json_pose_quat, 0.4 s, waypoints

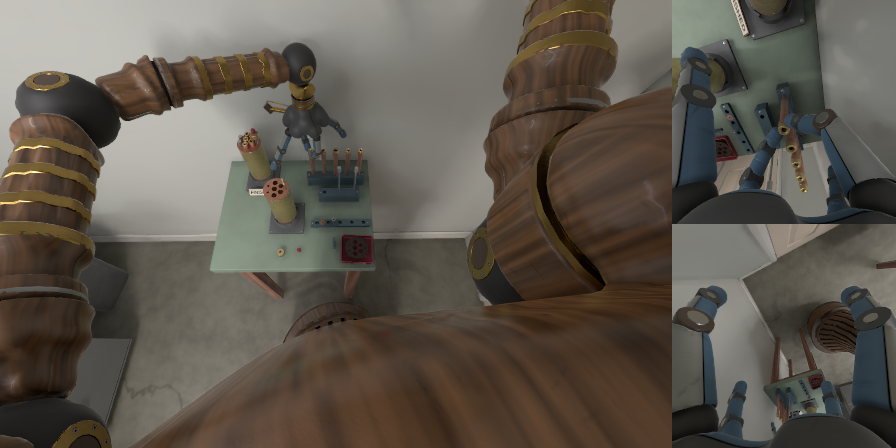R 108 -751 427, 0 0 -100, 0 100 0, 195, tips 0 -110 179, 109 0 179, 0 109 179, -109 0 179. L 655 -161 183, 0 0 -100, 99 16 0, 11, tips 0 15 178, 130 0 171, 0 -15 178, -127 0 171. Base. Camera 94 -27 829, 39 -16 -91, -37 -93 0
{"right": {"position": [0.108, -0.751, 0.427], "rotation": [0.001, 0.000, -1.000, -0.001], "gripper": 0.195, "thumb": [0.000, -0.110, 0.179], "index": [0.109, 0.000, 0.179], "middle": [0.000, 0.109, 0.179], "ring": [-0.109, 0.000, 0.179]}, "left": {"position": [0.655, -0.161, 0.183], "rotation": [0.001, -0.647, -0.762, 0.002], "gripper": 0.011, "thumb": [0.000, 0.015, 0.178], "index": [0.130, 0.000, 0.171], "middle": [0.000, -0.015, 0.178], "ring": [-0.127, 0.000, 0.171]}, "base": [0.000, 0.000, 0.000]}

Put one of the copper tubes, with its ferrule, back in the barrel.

{"right": {"rotation": [0.000, 0.000, -1.000, -0.001]}, "left": {"position": [0.655, -0.161, 0.237], "gripper": 0.000, "thumb": [0.000, -0.001, 0.168], "index": [0.129, 0.000, 0.171], "middle": [0.000, 0.010, 0.162], "ring": [-0.116, 0.000, 0.177]}}
